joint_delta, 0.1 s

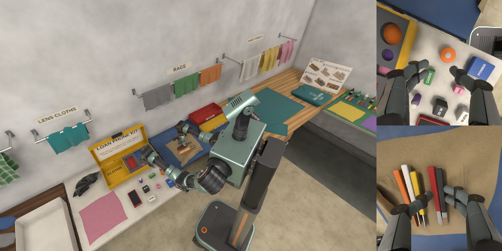R joints 28 -3 66 -3 -94 28, 566 -209 801, 0 0 -100, 89 -45 -1, 21, tips 0 -21 145, 12 17 147, -12 19 147. L joints 30 -10 72 5 -102 5, 571 112 866, -1 -22 -98, -100 2 0, 40, tips 0 29 146, 12 -28 147, -12 -28 147. Torso joints 763. Base. Camera -104 659 2072, 41 -60 -69, -84 -54 -3

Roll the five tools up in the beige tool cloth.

R500500500500500500486t500508497i500493498m500492497 L500500500500500500499t500500500i500500500m500500500 B500500500
